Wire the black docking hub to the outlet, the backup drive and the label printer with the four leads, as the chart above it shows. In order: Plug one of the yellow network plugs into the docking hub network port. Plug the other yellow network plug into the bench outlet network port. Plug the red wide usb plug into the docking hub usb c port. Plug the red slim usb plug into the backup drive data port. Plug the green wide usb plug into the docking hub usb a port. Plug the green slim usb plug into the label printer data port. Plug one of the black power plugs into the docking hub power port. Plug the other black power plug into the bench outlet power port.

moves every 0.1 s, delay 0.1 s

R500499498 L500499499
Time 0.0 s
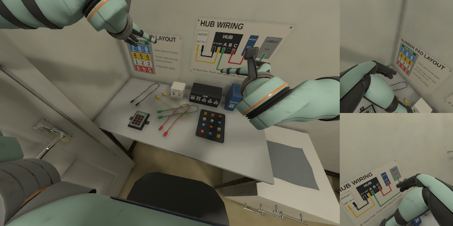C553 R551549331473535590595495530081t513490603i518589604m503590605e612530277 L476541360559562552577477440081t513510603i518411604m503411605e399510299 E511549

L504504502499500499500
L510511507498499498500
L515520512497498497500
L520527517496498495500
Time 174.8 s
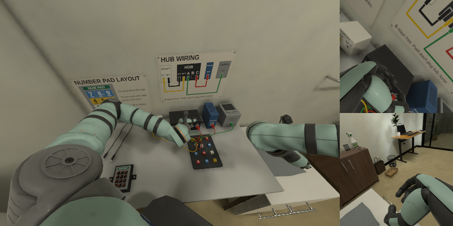C543 R605601300561565545547516413011t514523591i514556592m505536562e604531255 L524613356584520551553450432013t514479591i514443592m505464562e433573335 E532540

L482513487509516497500
L481512488508516497500
L481511489508517497500
L480511490508517496500
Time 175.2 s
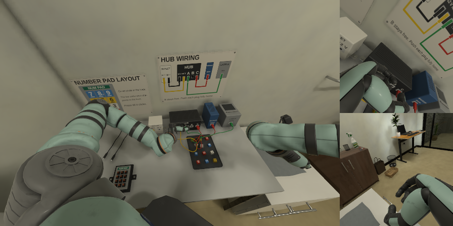C543 R605601300561565545547516413011t514523591i514556592m505536562e605531255 L516619350595510531532458415013t514479591i514443592m505464562e422570332 E532540

L480511491507517496500
L479511492507517497500
L479510492507517497500
L478509493506518497500
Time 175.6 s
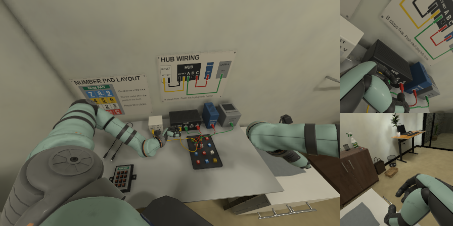C543 R605601300561565545547516413011t514523591i514556592m505536562e605531255 L507624345600503506507467406013t514479591i514443592m505464562e413568328 E532540

L478509494506518497500
L478508494506518497500e495494498
L478506494506518498500
L480504495506518500500
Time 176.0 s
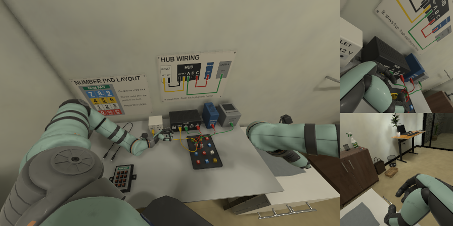C543 R605601300561565545547516413011t514523591i514556592m505536562e605531255 L497629342598500479480476405013t514479591i514443592m505464562e410565327 E532540

L483503496506518502500
L487500498507517504500
L490499499507516505500
L492498499507516506500
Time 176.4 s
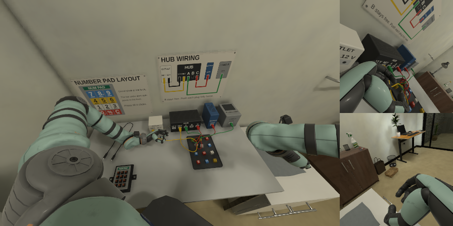C543 R606601300561565545547516413011t514523591i514556592m505536562e605531255 L490631340589507455457483411013t514479591i514443592m505464562e410561328 E532540

L491498498507517506500
L485500497506517504500
L478502497505517502500
L473503497505518501500
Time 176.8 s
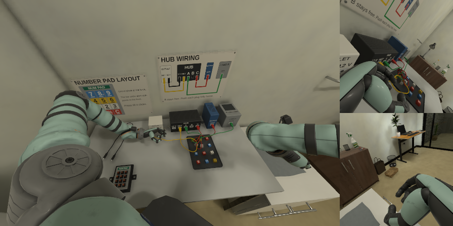C543 R605602300561565545547516413011t514523591i514556592m505536562e605531255 L483632339574518435437487424013t514479591i514443592m505464562e412558329 E532540

L471504497504519500500
L469504497504519501500
L468504497505518501500
L470504498506517501500
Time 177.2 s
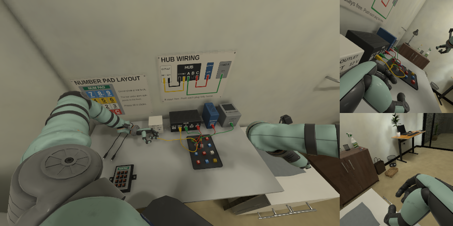C543 R606601300561565545547516413011t514523591i514556592m505536562e605531255 L469635338553524419418491444013t514479591i514443592m505464562e413560330 E532540

L471505498506517501500
L469505498507517502500e509506504
L468505498508517501500
L467505499508517500500
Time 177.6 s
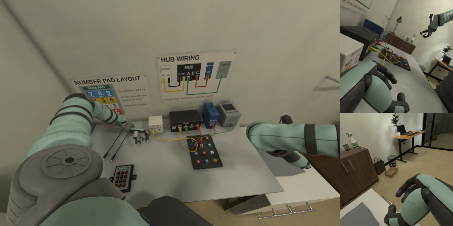C543 R606601300561565545547516413011t514523591i514556592m505536562e605531255 L454638337530533411406493466013t514479591i514443592m505464562e416563331 E532540

L465506498508517500500
L464506498509517500500
L463507499509517499500
L463507499509517498500
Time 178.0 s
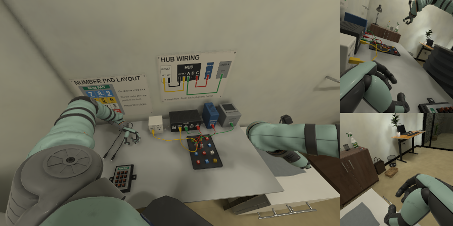C543 R606601300561565545547516413011t514523591i514556592m505536562e605531255 L437642337507545411401496490013t514479591i514443592m505464562e417568330 E532540

L463507498509516498500
L466506498509514497500
L472505499508512497500
L479504499506509497500
